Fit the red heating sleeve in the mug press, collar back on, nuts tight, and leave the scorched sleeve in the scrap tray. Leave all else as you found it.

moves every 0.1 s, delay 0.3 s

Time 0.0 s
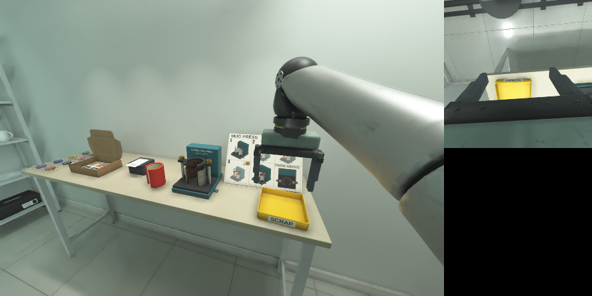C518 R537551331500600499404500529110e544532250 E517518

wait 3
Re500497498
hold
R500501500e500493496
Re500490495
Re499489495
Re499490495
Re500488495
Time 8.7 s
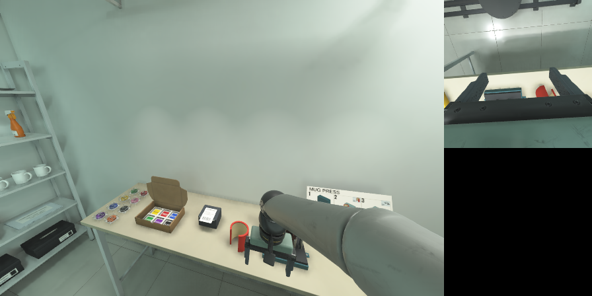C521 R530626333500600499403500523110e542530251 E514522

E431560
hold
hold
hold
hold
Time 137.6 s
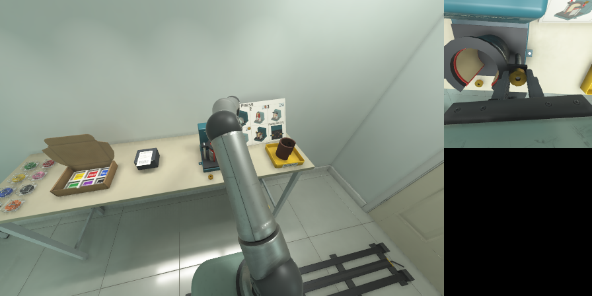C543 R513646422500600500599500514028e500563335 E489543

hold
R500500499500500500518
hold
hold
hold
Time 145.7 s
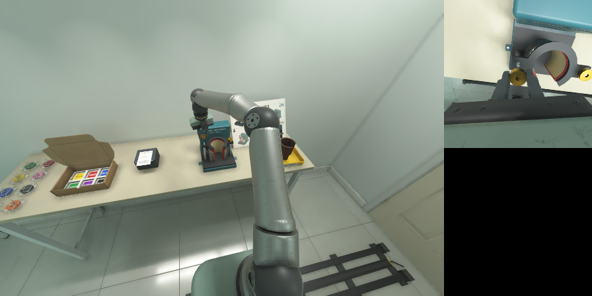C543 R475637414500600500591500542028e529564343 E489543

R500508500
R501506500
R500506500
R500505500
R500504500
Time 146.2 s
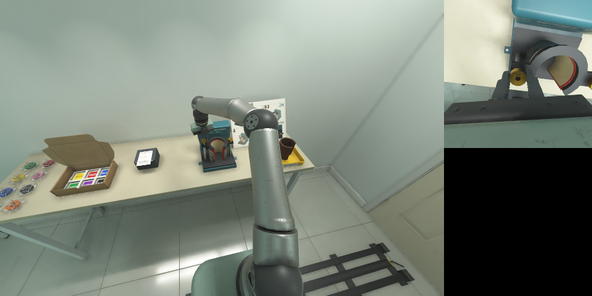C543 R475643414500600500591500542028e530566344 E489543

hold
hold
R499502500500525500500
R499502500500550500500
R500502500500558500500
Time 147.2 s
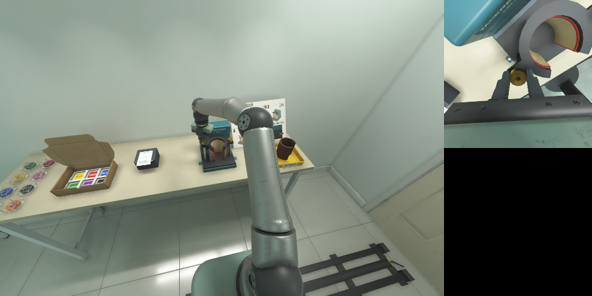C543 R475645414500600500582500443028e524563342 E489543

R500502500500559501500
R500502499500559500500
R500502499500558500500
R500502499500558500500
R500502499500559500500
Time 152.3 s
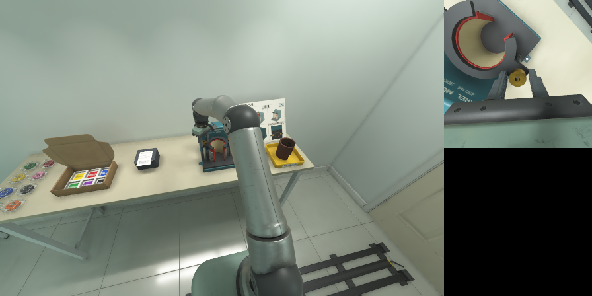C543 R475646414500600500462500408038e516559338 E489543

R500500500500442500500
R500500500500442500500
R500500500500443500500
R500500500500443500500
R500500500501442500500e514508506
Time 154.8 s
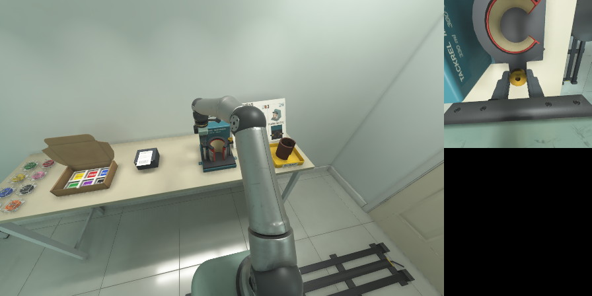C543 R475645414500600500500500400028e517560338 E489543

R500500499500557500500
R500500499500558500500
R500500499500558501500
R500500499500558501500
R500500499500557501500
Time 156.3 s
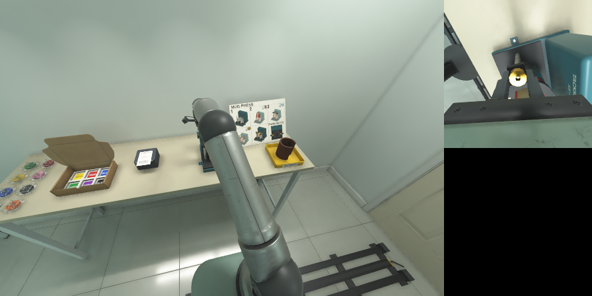C543 R475646414500600500521500598028e495559330 E489543

R500500500500545500500
R500500500500523500500
R500500500500507500500
hold
hold
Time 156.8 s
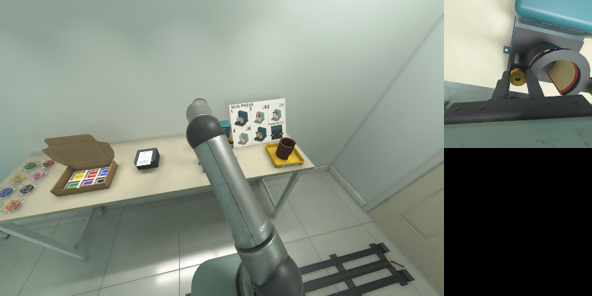C543 R475646414500600500592500538028e490562328 E489543

R500500500500500500510
hold
hold
hold
R500500500500487500500
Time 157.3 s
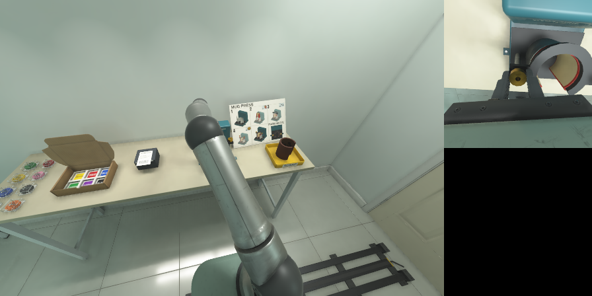C543 R475646414500600500593500536038e490562328 E489543

R500500500500463500500
R500500500500447500500
R500500500500443500500
R500500500500442500500
R500500500500442500500
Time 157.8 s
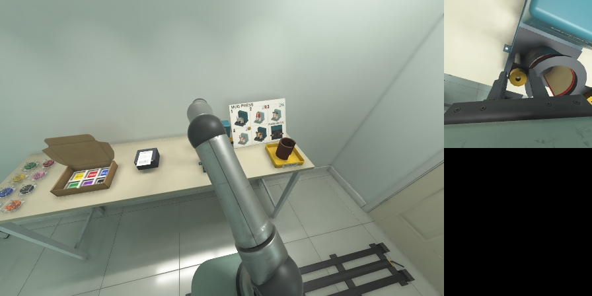C543 R475646414500600500566500575038e493560329 E489543

R500499500500443500500
R500499500500443500500
R500500500500442500500
R500500500500442500500
R500500500500443500500
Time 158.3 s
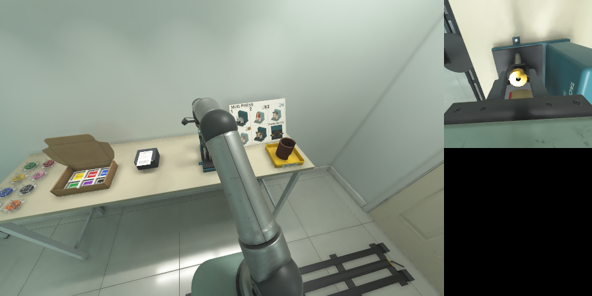C543 R475645414500600500461500592038e500558332 E489543

R500500500500443499500e516500506
R500500500500442499500
R501500500500442500500
R500500500500443500500
R500500500500443500500
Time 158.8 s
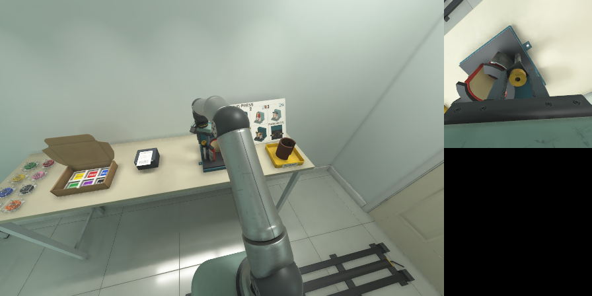C543 R475645414500600500400500505038e508558334 E489543

R500500500500442499500
R500500500500442499500
R499500500500443500500
R500500500500443500500
R501500499500442499500
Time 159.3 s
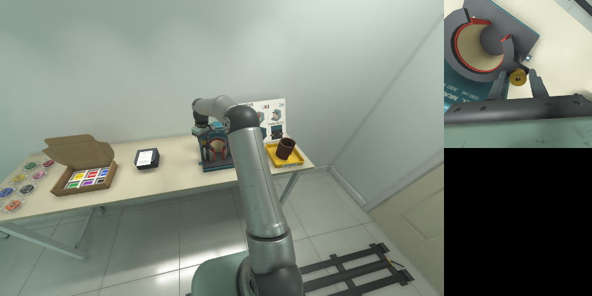C543 R475645414500600500451500413038e515559337 E489543

R500500499500442499500
R499500500500442500500
R500500501500443500500
R501500500500443500500
R500500500500442500500
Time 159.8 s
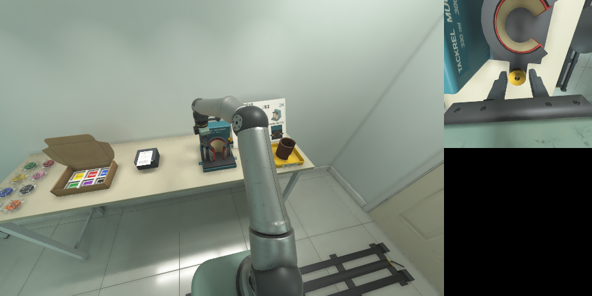C543 R475645414500600500557500418038e522561340 E489543

R500500500500442500500
R500500500500443500500
R500500500500456500500
R500500500500477500500
R499500500500493500462
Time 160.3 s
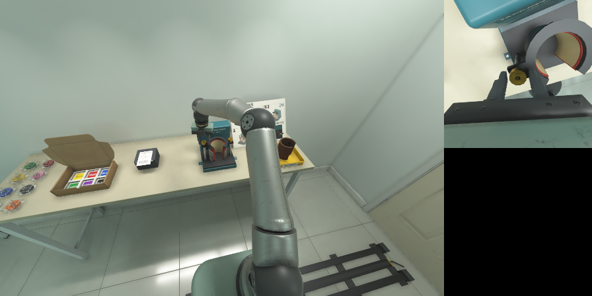C543 R475645414500600500599500515038e528565344 E489543

R500500500500499500500
hold
hold
R500500500500513500500
R500501500500537500500e495497498
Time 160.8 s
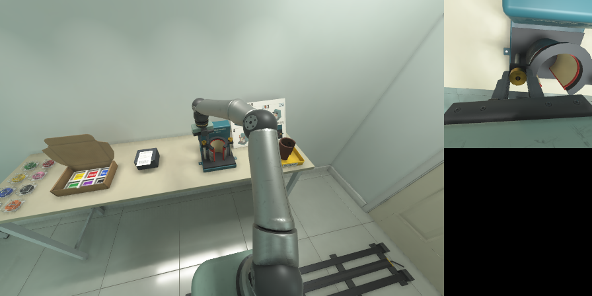C543 R475645414500600500593500536028e529566344 E489543

R500501500500553500500
R500501500500557500500
R500501500500557500500
R500501500500558500500
R500501500500558500500
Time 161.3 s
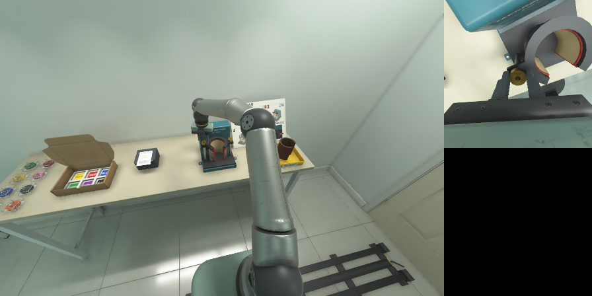C543 R475645414500600500594500466028e526564343 E489543

R500501500500558501500
R500501500500558501500
R500501499500557500500
R500501499500557500500
R500501499500558500500
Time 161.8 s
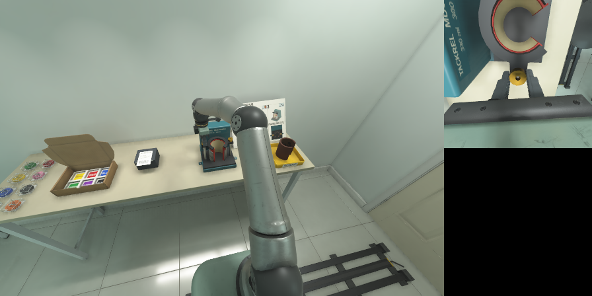C543 R475645414500600500510500401028e519560339 E489543

R500501499500558500500
R500501499500558500500
R500501499500557500500
R500501499500557500500
R500501499500558500500
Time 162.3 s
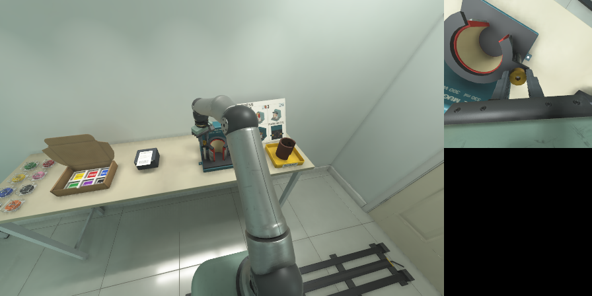C543 R475645414500600500415500447028e511558336 E489543

R500501499500558501500
R500501499500557501500
R500501499500558501500e491500496
R500501499500558501500
R500501499500557501500
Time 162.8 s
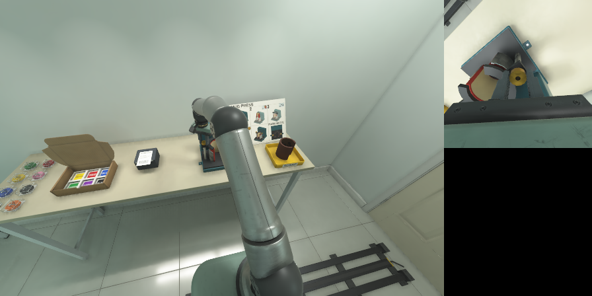C543 R475645414500600500415500553028e504558333 E489543

R500501499500557500500
R500501499500558500500
R500501499500558500500
R500501499500558500500
R500501500500558500500
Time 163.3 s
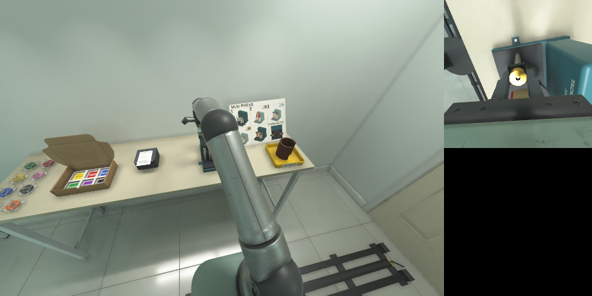C543 R475645414500600500510500599028e497559331 E489543

R500501500500557500500
R500501500500545500500
R500501500500523500500
R500501500500507500500
hold
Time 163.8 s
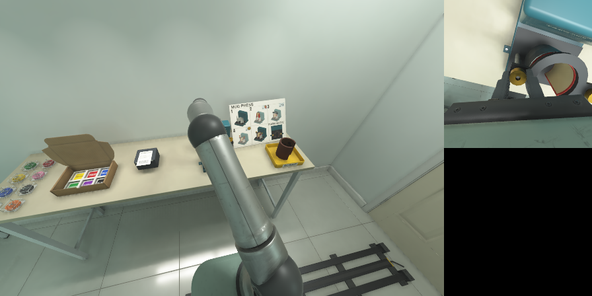C543 R475645414500600500591500542028e490561328 E489543

hold
R500501500500500500510
hold
hold
hold
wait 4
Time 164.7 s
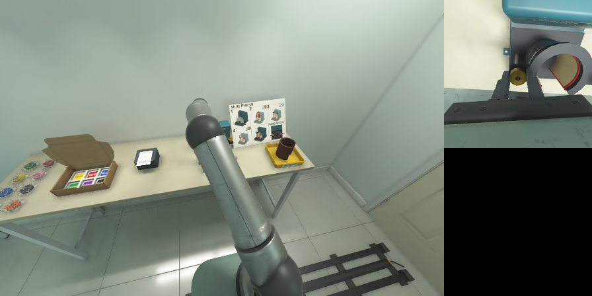C543 R475645414500600500593500536028e490561328 E489543

R500499500500496500500
R500499500500475500500
R500500500500453500500
R500500500500444500500
R500500500500443500500
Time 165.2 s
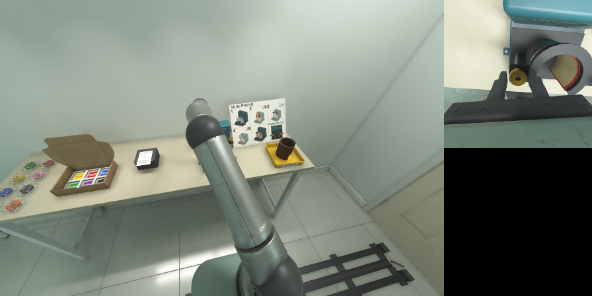C543 R475645414500600500590500543038e491561329 E489543

R500500500500443500500
R500500500500442500500
R500500500500442500500
R500500500500443500500
R500500500500443500500
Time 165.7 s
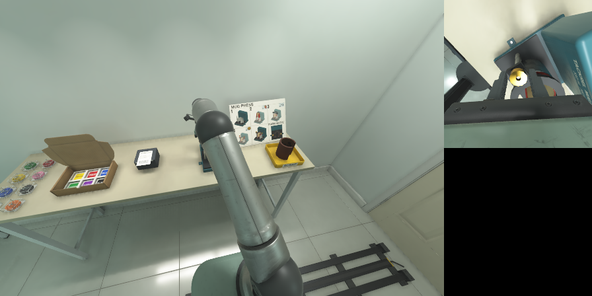C543 R475646414500600500505500600038e498559331 E489543

R500500500500442500500
R500500500500442500500
R500500500500442499500
R500500500500443499500
R500500500500443500500
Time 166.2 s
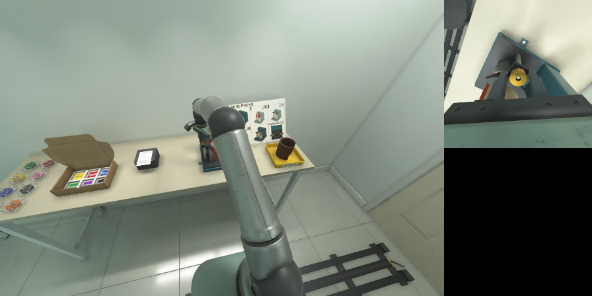C543 R475645414500600500412500548038e506558334 E489543

R500500500500443500500
R500501500500442500500
R500501500500442500500
R500500500500443499500
R500499500500443499500
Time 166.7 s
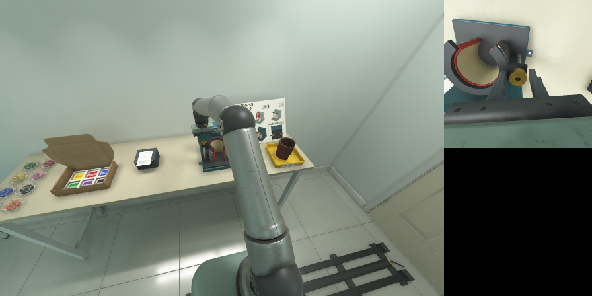C543 R475645414500600500418500442038e513559336 E489543

R500500500500442500500e516504507
R501500500500442500500
R500500500500442500500
R499500500500443500500
R500500500500443500500
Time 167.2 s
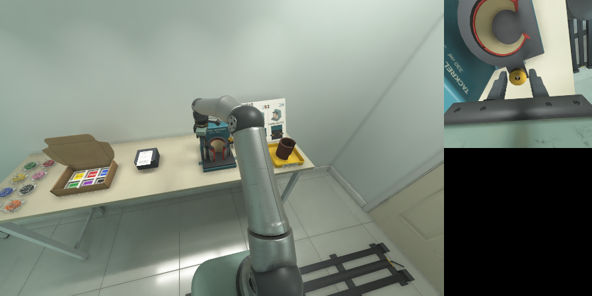C543 R475646414500600500516500401038e520561340 E489543

R500501500500442500500
R500500500500442500500
R500500500500443500500
R500500500501447500500
R500500500501466500500
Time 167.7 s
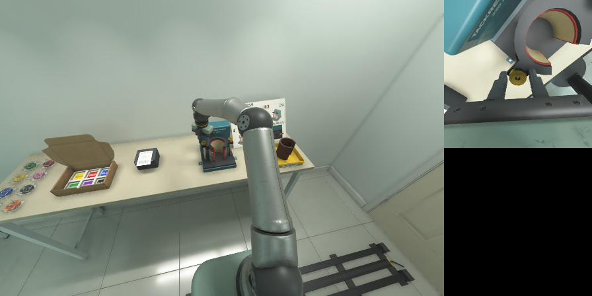C543 R475646414500600500596500472038e527564343 E489543

R500500499500486500462
R500501500
hold
hold
R499500500500504500500
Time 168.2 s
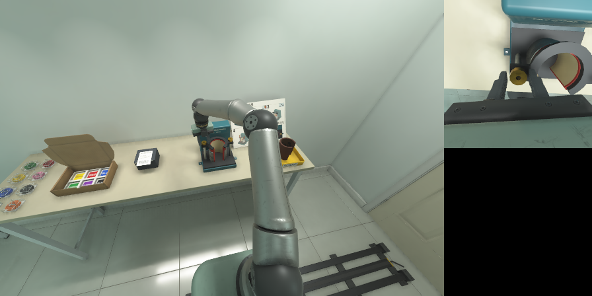C543 R475646414500600500593500536028e529566344 E489543

R499500500500525500500
R499501500500547500500
R500501500500556500500e491495496
R500501500500557501500
R500501500500558501500
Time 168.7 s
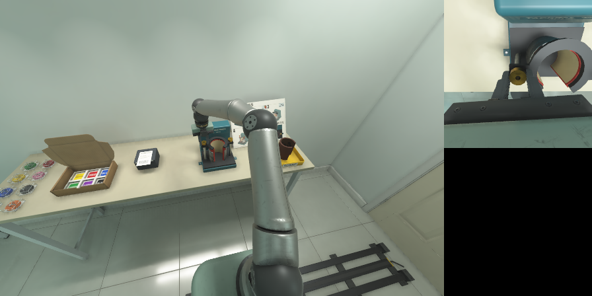C543 R475646414500600500600500509028e527564343 E489543

R500501500500558501500
R500501500500558500500
R500501500500558500500
R501501500500557501500
R501501500500557501500
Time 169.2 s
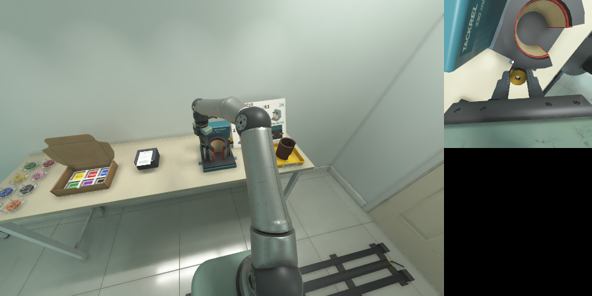C543 R475646414500600500552500415028e521561340 E489543

R501501499500558500500
R501501499500558500500
R501501499500558500500
R501501499499558500500
R501501499499558500500
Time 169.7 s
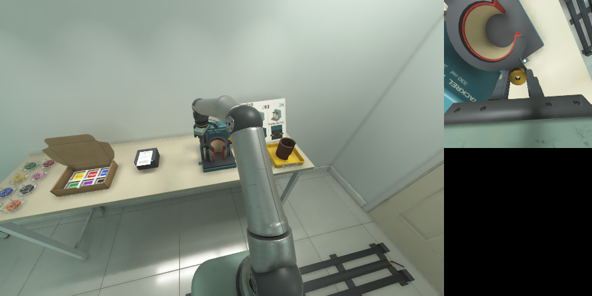C543 R475646414500600500446500416028e514559337 E489543

R500501498499557500500
R500501498500557501500
R500501498500558501500
R500501498499558501500
R500501499499557501500
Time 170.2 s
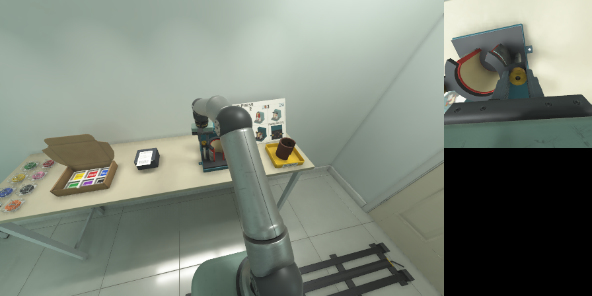C543 R475646414500600500401500511028e506558334 E489543

R500501499500557501500
R499501499500558500500
R499501499500558500500
R499501499500557501500
R499501499500557501500e491502497
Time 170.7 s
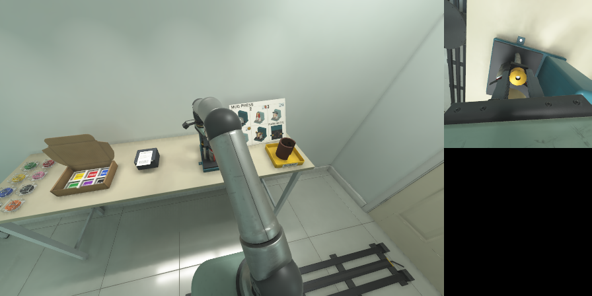C543 R475646414500600500466500594028e499559331 E489543

R499501500500558500500
R499501500500558500500
R500501500500553500500
R500501500500534500500
R500500500500514500500
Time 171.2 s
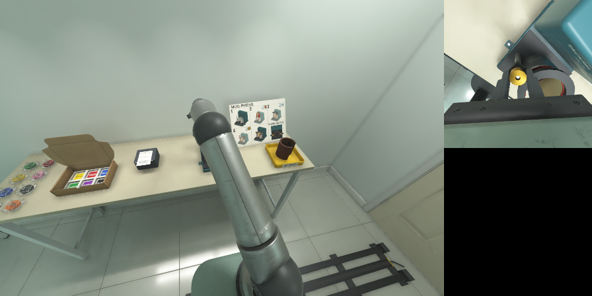C543 R475646414500600500570500572028e492560329 E489543

R500500500500504500500
hold
hold
R500500500500500500510
hold
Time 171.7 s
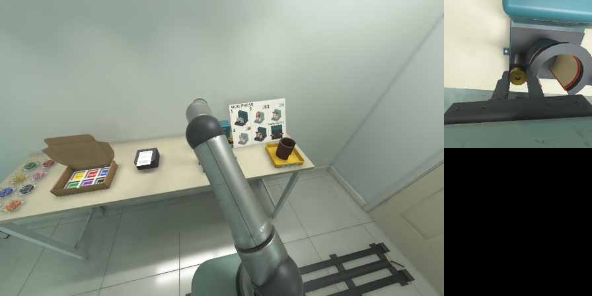C543 R475646414500600500593500536028e490561328 E489543

hold
hold
R500500500500489500500
R500500500500468500500
R500500500500454500500
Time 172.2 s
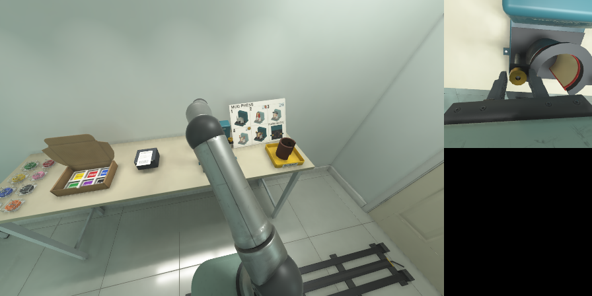C543 R475646414500600500593500536038e490561328 E489543

R500500501500451500500
R500501500500450500500
R500500500500450500500
R500500500500450500500
R500500500500450500500
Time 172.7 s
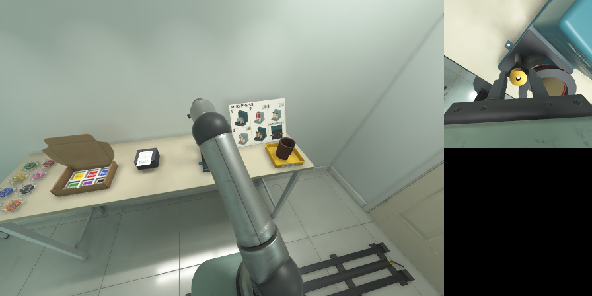C543 R475646414500600500538500592038e496559330 E489543

R500500500500461500500
R500500500500481500500
R500500500500494500462
hold
hold
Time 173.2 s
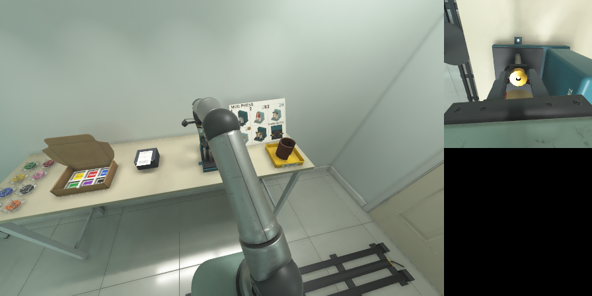C543 R475646414500600500465500594038e500558332 E489543

hold
R501500500500507500500
R501500500500519500500
R501500500500527500500
R501500499500529500500
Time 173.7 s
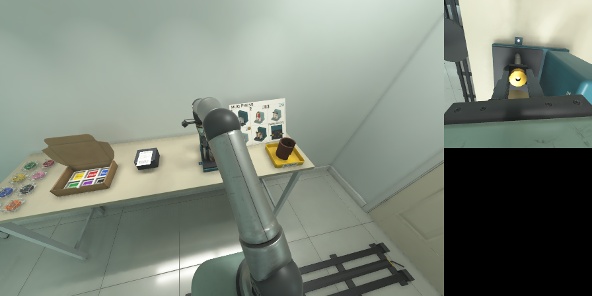C543 R475646414500600500468500595028e500558332 E489543

R501500499500529500500
R501500499500529500500
R501500499500530500500
R501500499500530500500
R500500499500530500500
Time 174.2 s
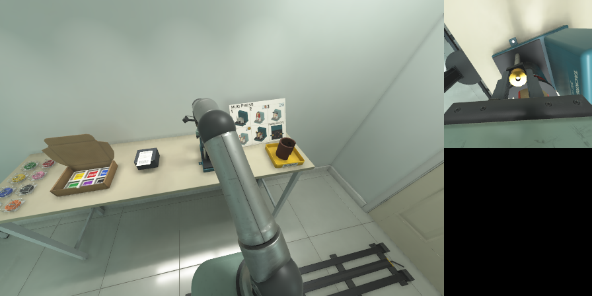C543 R475646414500600500519500598028e497559330 E489543

R500500499500531500500
R500500499500525500500
R500500500500513500500
R500500500500505500500
hold
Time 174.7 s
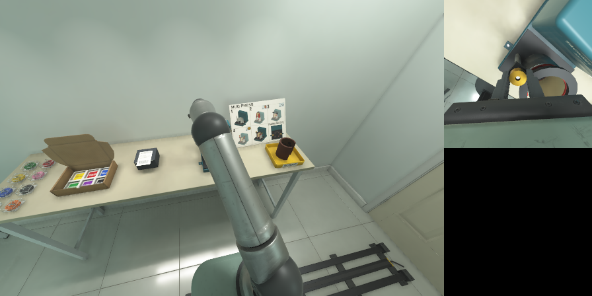C543 R475646414500600500565500576029e493560329 E489543

R500500500500502500500
hold
hold
R500500500500501500516
hold
